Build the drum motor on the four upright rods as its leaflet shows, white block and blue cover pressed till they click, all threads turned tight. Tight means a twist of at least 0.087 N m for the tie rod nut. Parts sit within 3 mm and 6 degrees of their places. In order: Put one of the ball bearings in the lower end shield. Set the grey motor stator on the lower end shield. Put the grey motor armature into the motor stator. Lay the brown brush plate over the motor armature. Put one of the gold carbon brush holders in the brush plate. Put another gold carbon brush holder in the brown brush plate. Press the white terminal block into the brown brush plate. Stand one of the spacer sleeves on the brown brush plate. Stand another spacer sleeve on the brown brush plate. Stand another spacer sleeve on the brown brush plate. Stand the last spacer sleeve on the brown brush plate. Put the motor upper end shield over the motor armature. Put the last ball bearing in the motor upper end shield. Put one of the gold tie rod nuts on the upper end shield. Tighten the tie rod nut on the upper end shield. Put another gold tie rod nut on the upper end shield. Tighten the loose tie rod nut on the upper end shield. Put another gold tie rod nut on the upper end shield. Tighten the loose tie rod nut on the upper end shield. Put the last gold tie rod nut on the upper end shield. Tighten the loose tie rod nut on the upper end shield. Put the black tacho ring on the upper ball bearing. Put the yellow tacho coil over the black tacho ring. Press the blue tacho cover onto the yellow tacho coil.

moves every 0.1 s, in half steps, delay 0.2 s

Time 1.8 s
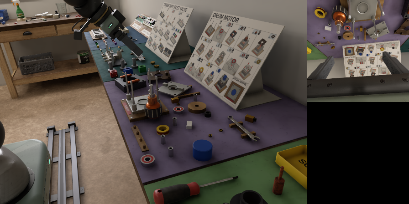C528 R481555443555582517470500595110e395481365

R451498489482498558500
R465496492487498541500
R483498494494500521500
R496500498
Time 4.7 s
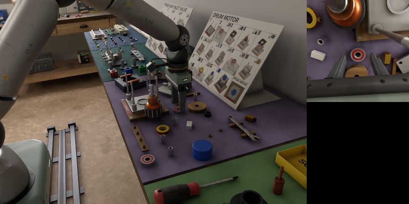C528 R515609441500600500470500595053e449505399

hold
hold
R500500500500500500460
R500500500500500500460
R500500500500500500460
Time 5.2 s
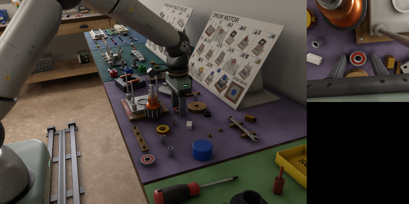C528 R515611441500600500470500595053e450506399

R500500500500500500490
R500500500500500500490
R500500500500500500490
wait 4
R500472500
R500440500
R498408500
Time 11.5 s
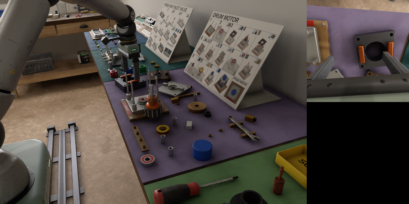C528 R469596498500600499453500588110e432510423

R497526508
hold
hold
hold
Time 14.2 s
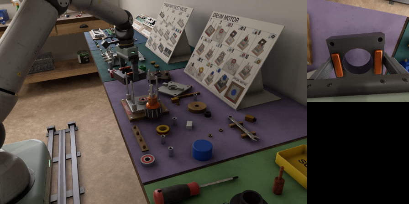C528 R468594500500600500441500581103e432509421

R533424403500430500500
R536438393500422500500
R536448389500420500500
R534450389500418500500
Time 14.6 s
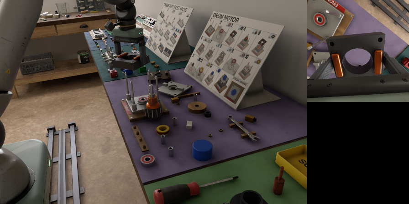C528 R475578480500600500408500540103e431497404

R534456389500420500500
R531468397500426500500
R522496430500450500500
R510520467500476500500
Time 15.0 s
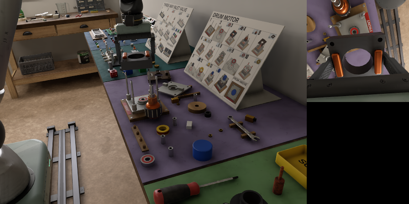C528 R482571456500600500402500480103e428490388

R503518492500492500500
R500498498
hold
hold
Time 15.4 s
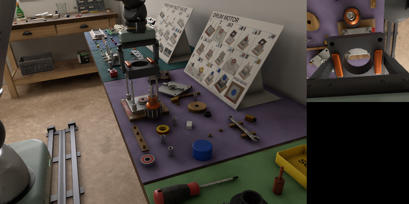C528 R484576452500600500405499469103e429489386

R498500500
R498510498
R498512498
R500508500
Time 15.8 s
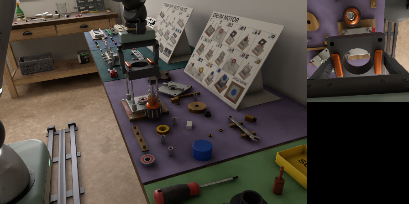C528 R484578452499600500405499469103e429490386

R498500500
hold
hold
hold
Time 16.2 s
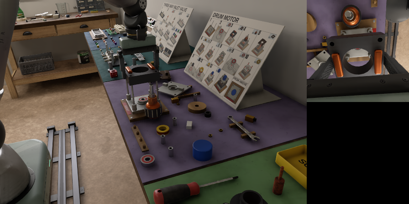C528 R484581452499600500405499469103e430490387

hold
R500506500
R500524500
R500538498
R498542498
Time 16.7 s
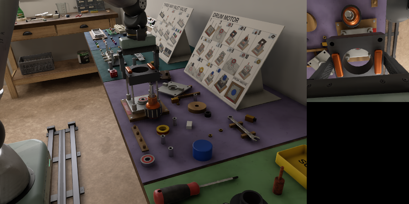C528 R484583452500600500405500470103e431491387

R498544498
R498540500
R498526500
R498510498
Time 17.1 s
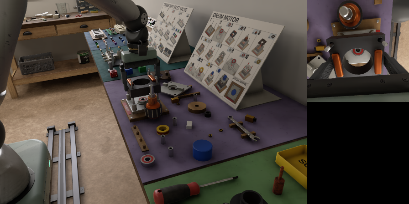C528 R484595452500600500405500470103e435493390

R500498498
R500502498500500500510
hold
hold
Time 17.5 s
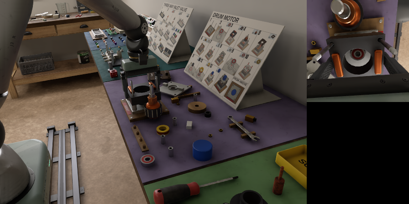C528 R484599452500600500405500469106e436494391

hold
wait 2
R498502500
hold
hold
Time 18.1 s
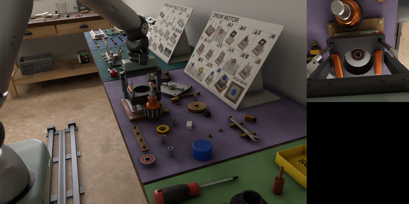C528 R484599452500600500405500469110e436494391

hold
R500476500
R500450500
R500424500
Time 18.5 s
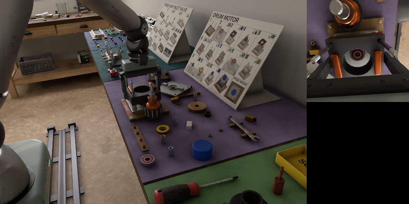C528 R483598452500600500405500469110e435493390

R502410496
R511416475
R522440450500500500460
R534476427500500500460
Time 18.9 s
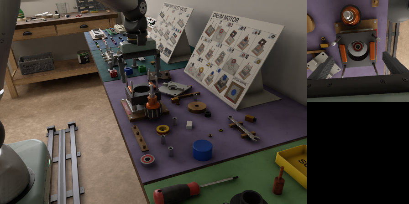C528 R484580450500600500405500469110e429489385

R537504420500500500460
R531514433500500500460
R521508456500500500460
R511504477
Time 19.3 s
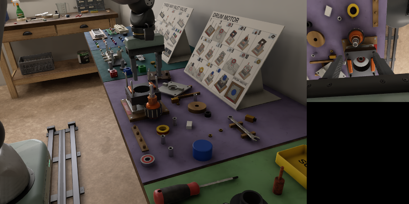C528 R492578434500600500405500469036e427487379

hold
hold
hold
hold
hold
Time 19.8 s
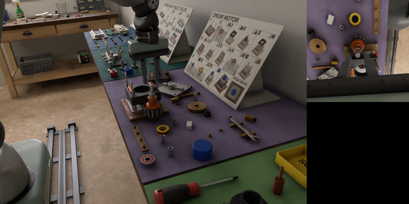C528 R493579431500600500405500469027e427487378

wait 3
R502498502
hold
R500500500
hold
R500502500
R500520500
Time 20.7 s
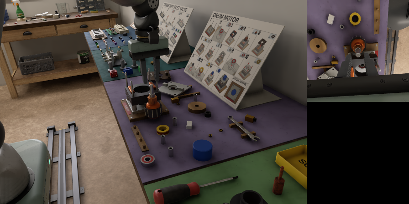C528 R493578431500600500405500469027e427487378

R500536500
R500540500
R498534500
R500520500
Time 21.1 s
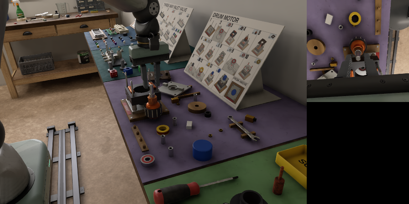C528 R493585431500600500405500469027e429488379

hold
hold
R500498500500500500473
hold
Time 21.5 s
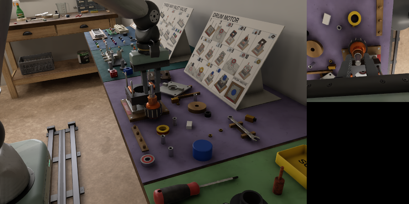C528 R493587431500600500405500469027e430489380

hold
hold
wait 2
R500474500
R500444500
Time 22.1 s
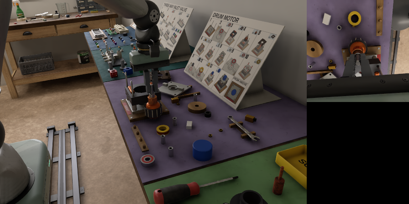C528 R493587431500600500405500469011e430489380

R500408502
R497384506
R489386527
R476404554
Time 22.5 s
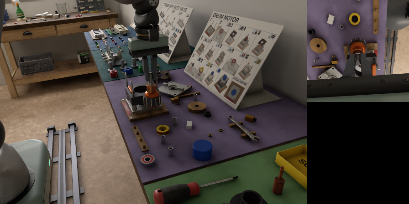C528 R493570432499600500405499469011e425487378

R465428577
R463450584
R471492567
R482530540
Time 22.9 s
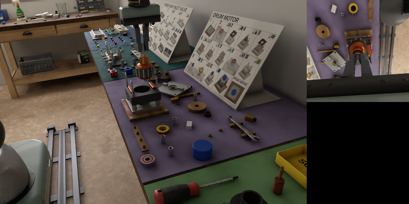C528 R486554447500600500405500469011e424487382

R493544513
R498536502
R500518498
hold
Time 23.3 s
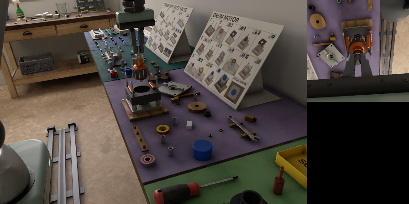C528 R484563452500600500405500469011e426488384

hold
hold
R498510500
R498526500
R500534500
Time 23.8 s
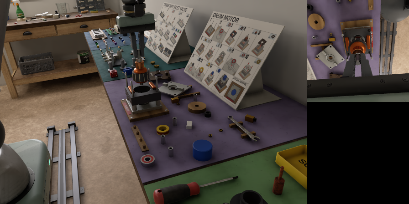C528 R484564452500600500405500469011e426488384

R500534498
R498526498
R498514500498500500500
R498510500
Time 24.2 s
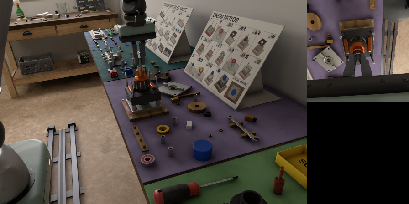C528 R484573452500600500405500469011e428489385

R500510500
hold
R500496498
hold
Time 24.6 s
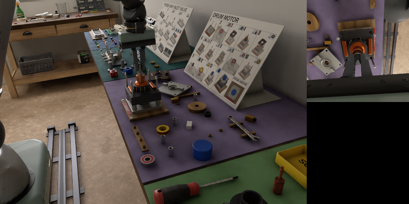C528 R484576452500600499405500469011e429489386

hold
R500502500
R500512500
R500518500
R498514500
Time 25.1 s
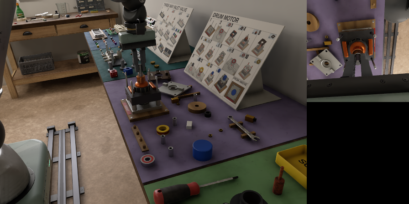C528 R484578452500600499405500469011e429490386

R498508498
hold
hold
R500502500500500502510
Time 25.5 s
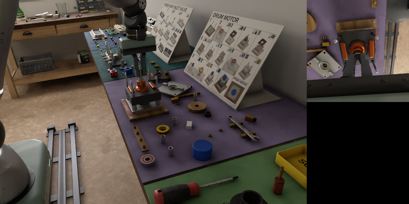C528 R483581452500600500405500469011e430490386

R500502500500500502508
hold
hold
hold
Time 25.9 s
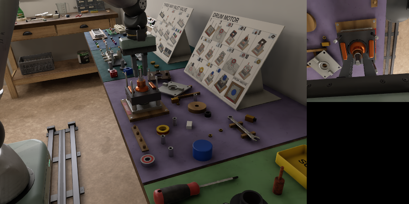C528 R484581452499600500405499469019e431490387

hold
R500474500
R501446506
R506438533502504498500
R513450564504506500540
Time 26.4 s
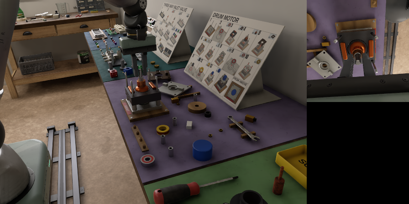C528 R484577452499600500405499469019e429490386

R519494589506508501540
R521536599506512501540
R523556603506512501540
R523560603506510501540
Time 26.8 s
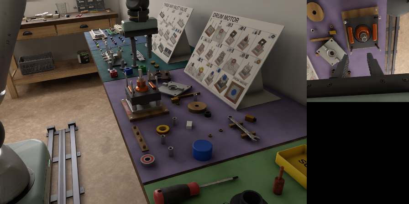C528 R487571467499600503403500475065e437496396

R521560601508510501515
R523560601508512499500
R523558601508512499500
R521560603508512501500
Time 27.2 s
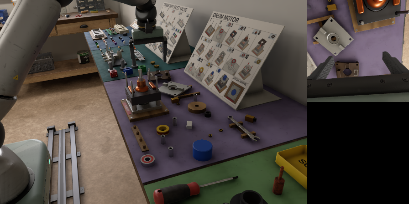C528 R492584490499600507401500483110e446511412

R523560601508512501500
R522556597508510501500
R518546576506508501500
R512532552
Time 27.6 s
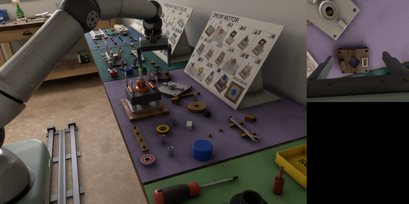C528 R497597512499599513400500492110e451534429

R505514527502502498500
hold
R502498500
hold
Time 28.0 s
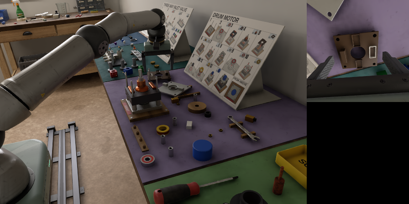C528 R498602522499599515400500495110e451546436

hold
R500518500500498500500
R500538502
R500542504500498500500
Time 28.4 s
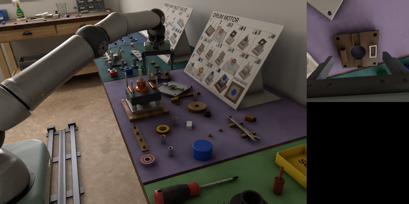C528 R499603522500599515400500495110e451546436

R499532506
R500518502
hold
R500500500
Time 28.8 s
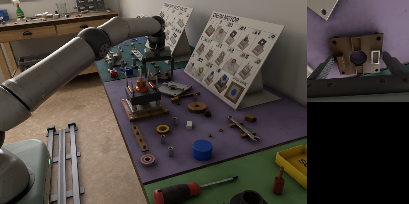C528 R498611522499599515400500494110e451548437

R498502502500500500460
R498502500500500500460
R500498500500500500460
R502498500500500500490
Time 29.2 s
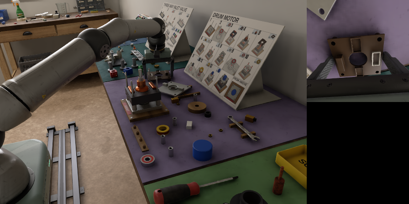C528 R498611523499599515400500494103e451548437

R500500500500500500490
R500500500500500500490
hold
hold
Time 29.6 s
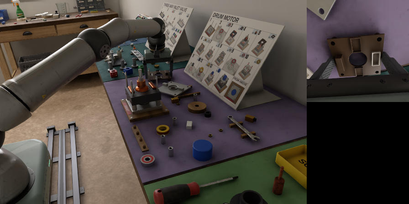C528 R498611522499599515400500494102e451548437

hold
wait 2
R499472492
R496440481
R494412465500498500500
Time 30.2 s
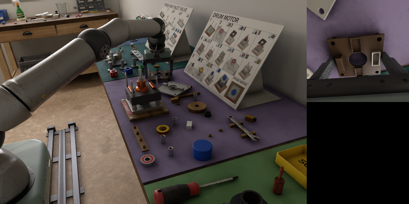C528 R498609522499599515400500494102e451547436

R489402451500496502500
R485404430500494502500
R481418413500492500500
R479438399498490500500
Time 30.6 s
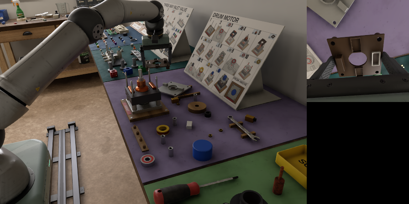C528 R496589511499599515400500491102e450526425

R476452391498488500500
R474462387500488502500
R474464385500488502500
R476466387498486502500
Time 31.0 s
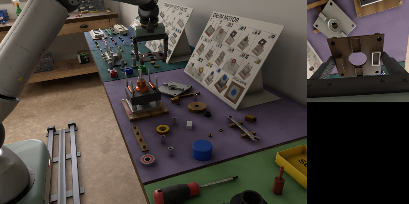C528 R491577488498599515401501483102e444504404

R476468387498486500500
R474474387498488500500
R477482395498488502500
R485510432
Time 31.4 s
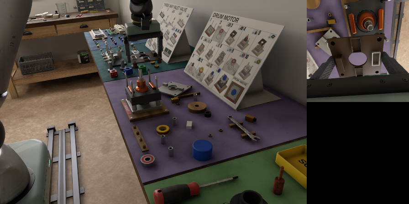C528 R485571462497599514404501473102e432491386

R494534467500496502500
R499528490500498500500
hold
hold
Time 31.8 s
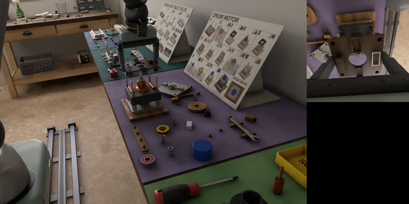C528 R483575452496599514405500469102e428488381

hold
R500510500
R500520500
R500522500
R500518502
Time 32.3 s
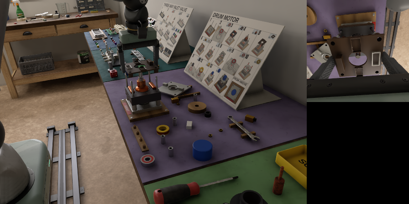C528 R483576452496599514405500469102e429488381

R500516502
R500516500
hold
R500502500
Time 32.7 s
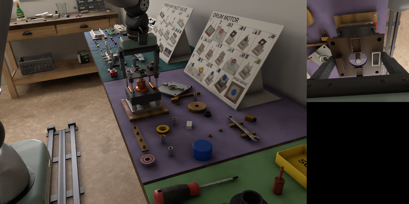C528 R483580453496599514405500469102e430489382

hold
hold
R500516500
R500532500
R500542500
